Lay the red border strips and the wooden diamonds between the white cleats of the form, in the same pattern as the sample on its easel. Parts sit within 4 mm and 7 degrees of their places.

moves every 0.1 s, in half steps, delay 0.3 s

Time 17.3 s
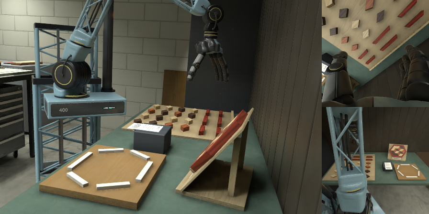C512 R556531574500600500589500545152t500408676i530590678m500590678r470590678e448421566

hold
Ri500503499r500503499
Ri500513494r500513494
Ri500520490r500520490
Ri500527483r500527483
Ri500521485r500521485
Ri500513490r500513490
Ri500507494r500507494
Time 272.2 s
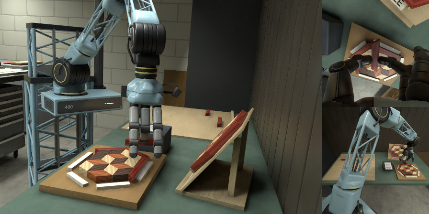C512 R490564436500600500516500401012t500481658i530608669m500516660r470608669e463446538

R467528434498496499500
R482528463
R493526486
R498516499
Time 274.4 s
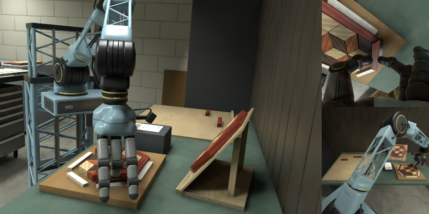C512 R475577409500600500528500404012t500481658i530608669m500516660r470608669e458461514

R502508501
R500510500
R500508500
hold
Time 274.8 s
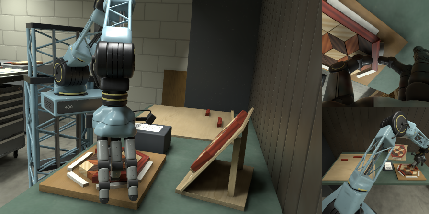C512 R476578410500600500528500404012t500481658i530608669m500516660r470608669e458461514

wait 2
Rt500501499m500498499
Rt500499500m500499500
Rm500501500
Rt500499500
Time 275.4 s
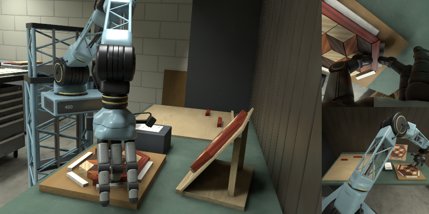C512 R476579410500600500528500404012t500481658i530608669m500516661r470608669e458461514

Rt500497500i500505497m500504500r500505497
Ri500510493r500511493
Ri500512491r500512492
Ri500510492r500510492
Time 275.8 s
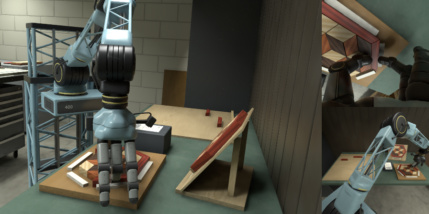C512 R476579410500600500528500404014t500480658i530610669m500517661r470609669e458461514

Ri500507494r500506495
Rr500504496
hold
Ri500501499
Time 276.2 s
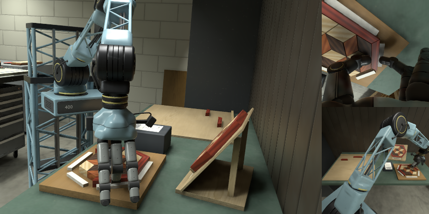C512 R476579410500600500528500404019t500478658i530622660m500520661r470621660e458461514

Rr500501499
R501490503e506498507
R503474508
R515462529500504500500t500501500
R532456559500510500500
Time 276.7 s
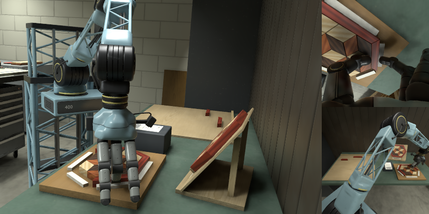C512 R476579410500600500528500404019t500478658i530624657m500520661r470624657e459461515

R551460585500518500500r500501500
R560468603500526500500
R563476611501534503500e532460592
R565482612502540501500e533468595
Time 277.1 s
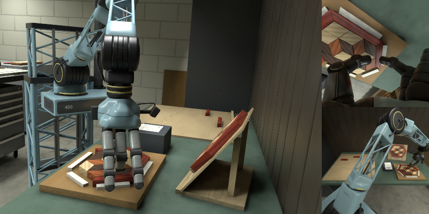C512 R479572416500600500524500403018t500478658i530624657m500520661r470624657e460456521

R567488613502544501500
R565490612502544501500
R566492615502544501500
R568494615502544501500e524486591
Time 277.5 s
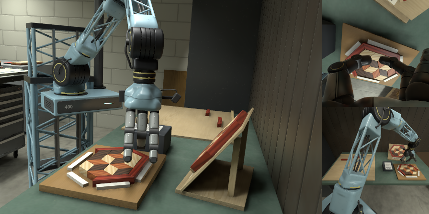C512 R493567438500600499501499400018t500478658i530624657m500520661r470625657e465447540

R567496613502544501500
R567496613502546501500
R564498614500546500500
R564498614500544500500e517500587
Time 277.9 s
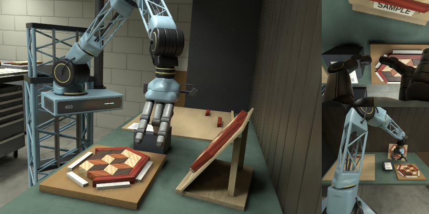C512 R509565465500600500464500407018t500478658i530624657m500520661r470625657e472442564

R566500615502544501500e519506586
R567500613502544501500e518508584
R565500612502544501500e515510582
R564502614500544500500
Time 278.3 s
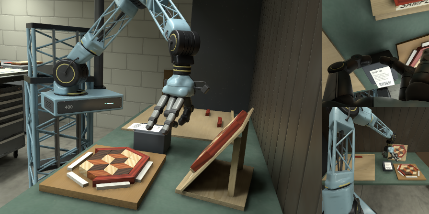C512 R521564486500600499438500421018t500478658i530624657m500520661r470625657e474441578

R567504613500546500500
R566502615500546500500
R565502612502544501500
R565504612503544499500e512530578
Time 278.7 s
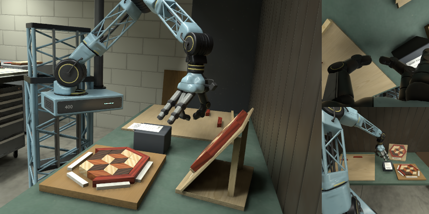C512 R536565509500600499416500446018t500478658i530624657m500520661r470625657e477443596

R565506612501544498500
R564508614500546500500
R564508614500544500500
R565512612500538500500
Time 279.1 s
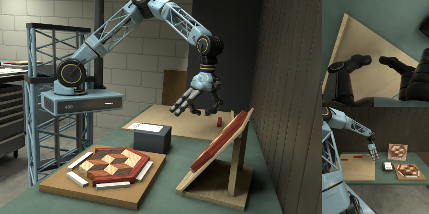C512 R550565533500600500403500477018t500478658i530624657m500520661r470625657e480448612

R564514609501532498500e511542561
R558518602503528499500e512544554
R550522587503518499500
R540528570501508498500
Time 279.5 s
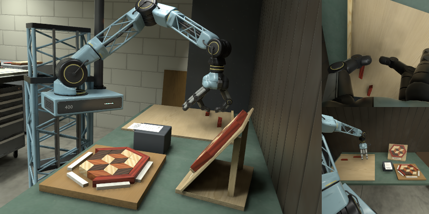C512 R564567557500600499400500508018t500478658i530624657m500520661r470625657e482456628

R527530546
R514528522500502500500
R503520504
hold
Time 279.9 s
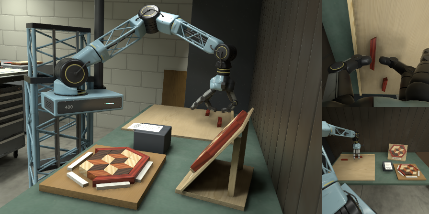C512 R576572575500600499403500523018t500478658i530624657m500520661r470625657e485465638

R498500499
hold
hold
hold
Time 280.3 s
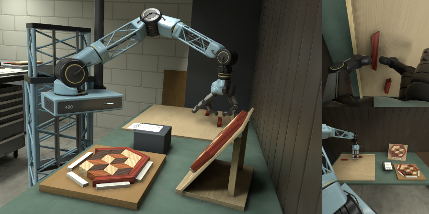C512 R577576578499600499403500524018t500478658i530624657m500520661r470625657e486467639

R501512503
R503524504503498499500
R502528505
R501524503
R501518503
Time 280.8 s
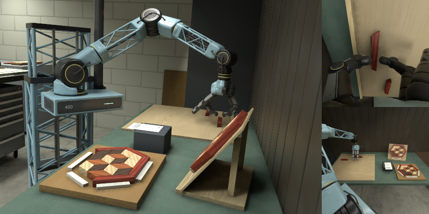C512 R578578579500600500403500524018t500478658i530624657m500520661r470625657e486468639

R502514501
R500508500
hold
hold
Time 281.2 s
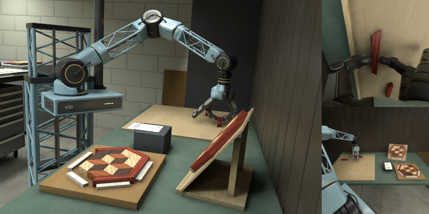C512 R578582579500600500403500523018t500478658i530624657m500520661r470625657e488469639

Rt500501500m500498499
Rt500505500m500494499
hold
Rt500504500m500495500
Rt500500499i500499501m500498499r500499501
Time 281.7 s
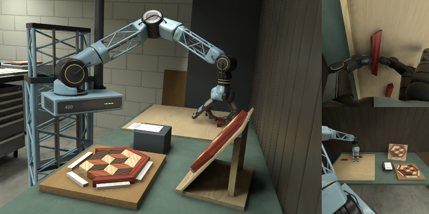C512 R578583579500600500403500523017t500479658i530624657m500519660r470625657e488470639

Rt500501499i500494505m500497498r500496503
Ri500493506r500494505
Rt500502499i500492506m500496498r500493506
Ri500493505r500492506
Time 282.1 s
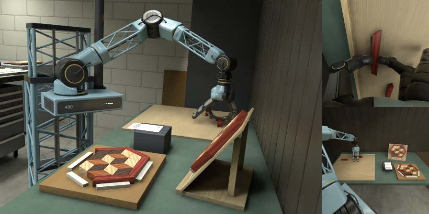C512 R578583579500600501403500523012t500481658i530624658m500516660r470624657e488470639

Ri500494505
Ri500494504
R498498499i500496502r500495503
R498482499i500500499r500495503
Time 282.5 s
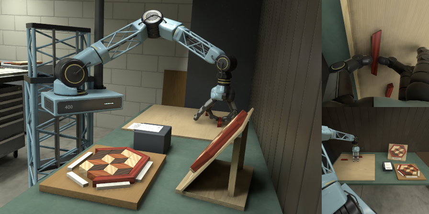C512 R578583579500600501403500523012t500481658i530614666m500516660r470614666e488470639

R495462496i500499501
R478442476e479468497
R458434452e472456489
R439442427e471448478
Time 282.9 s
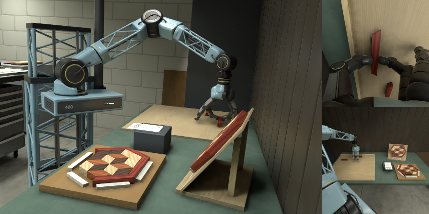C512 R578581579500600501403500523012t500481658i530610668m500516660r470609669e488469638

R424456412e471448469
R417470404e475452464
R415476403e478456461
R415482403e481460460
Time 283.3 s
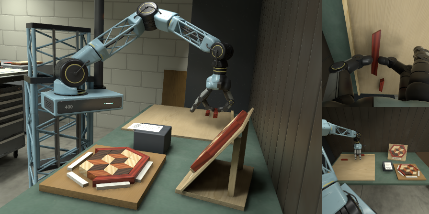C512 R566568566501600501403501523012t500481658i530609669m500516660r470608669e481457634

R413484402e483466457
R413488402e485470456
R415490403e489472453
R416494401e492474450
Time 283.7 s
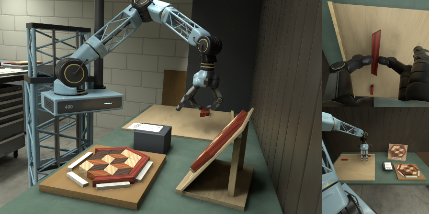C512 R547564546501600501403501523012t500481658i530609669m500516660r470608669e476448625

R414496400e493478448
R416496401e494482446
R415496403e496484443
R413498402e497486441
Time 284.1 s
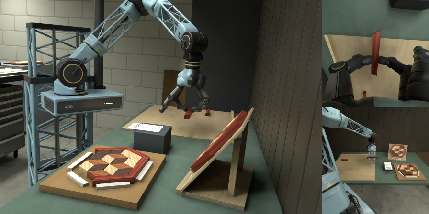C512 R531562528501600501403501523012t500481658i530609669m500516660r470608669e474444617

R414498400e498490437
R415500403e499492436
R415500403e500494434
R415502403e502498430
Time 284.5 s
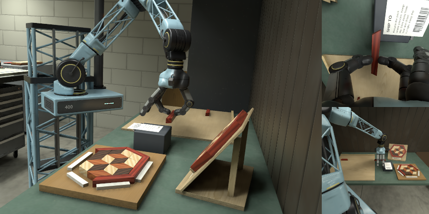C512 R510562505500600501403500523012t500481658i530609669m500516660r470608669e472439601

R416502401e501502428
R416502401497502501500e500504425
R415504403e501506423
R415506403e500510420
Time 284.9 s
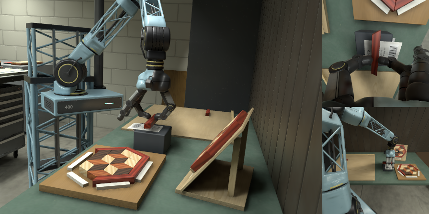C512 R492562485500600501403500523012t500481658i530609669m500516660r470608669e472439585

R413506402e498514415
R413508402e494518413
R416512406e493522411
R421516408e492524413
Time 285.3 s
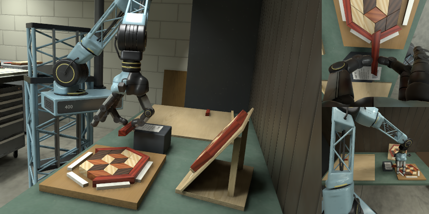C512 R474563464500600500403500523012t500481658i530609670m500516660r470608669e472441568

R427518415e492526419
R441526433t500503498i500501499m500497499e495526431
R457530451e497524446
R477530474e500518467
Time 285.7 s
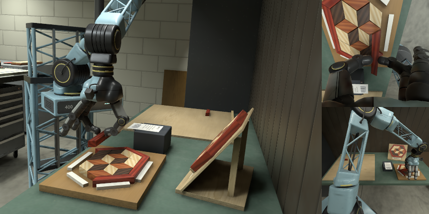C512 R458566448500600501403500523012t500481658i530609670m500516660r470608669e470445553

R490524489i500499500e503512484
R498514499
hold
hold
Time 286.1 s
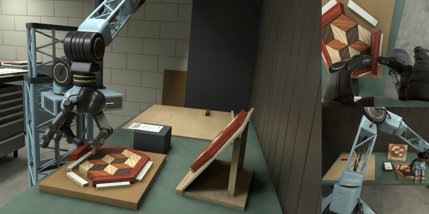C512 R450572439500600500403500523012t500481658i530609669m500516660r470608669e469450541

hold
R500500500
hold
hold
R500500500
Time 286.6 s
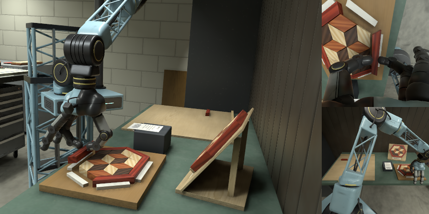C512 R450573439500600500403500524012t500481658i530608669m500516660r470608669e470451540

R503502499
R504504500
R506506501
R504506500
R502508501
R500510500
R502510501
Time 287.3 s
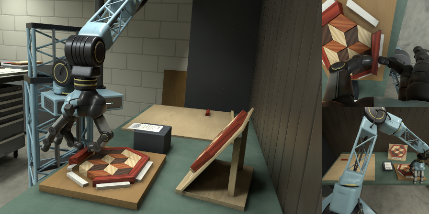C512 R451574439500600500403500524012t500481658i530608669m500516660r470608669e470451540

R504510500
R502510501
R500508500
R500508500
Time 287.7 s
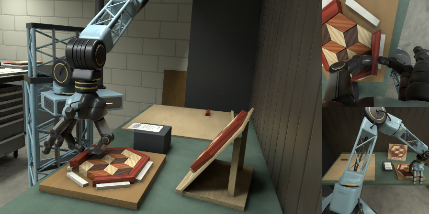C512 R451576439500600500403500523012t500481658i530608669m500516660r470608669e471452539

R500508500
hold
hold
hold
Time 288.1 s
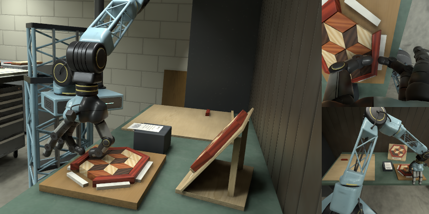C512 R452579439500600500403500524012t500481658i530608669m500516660r470608669e471453539

Rt500501499m500498499
Rt500500499m500499500
Rt500499500m500501500
Rt500499500
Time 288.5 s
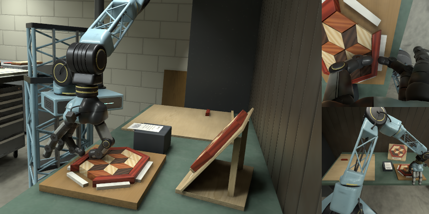C512 R452579439500600500403500524012t500481658i530608669m500516660r470608669e471453539

Rt500498500i500503498m500503500r500503498
Rt500497501i500510494m500504500r500509494
Ri500511492m500503500r500512492
Ri500510492r500511492
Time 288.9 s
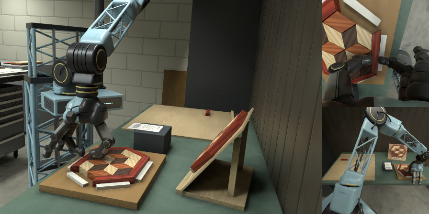C512 R452579439500600500403500524014t500480657i530608669m500517660r470609669e471453539

Rt500499500r500507494
Ri500506494
Rr500504497
Ri500507494
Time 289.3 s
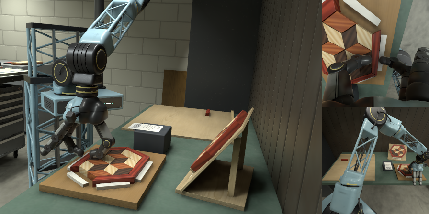C512 R452579439500600500403500524019t500478658i530617664m500520660r470621660e471453539

hold
R501490503
R505476509i500505496
R515462529t500501500i500504496m500499500
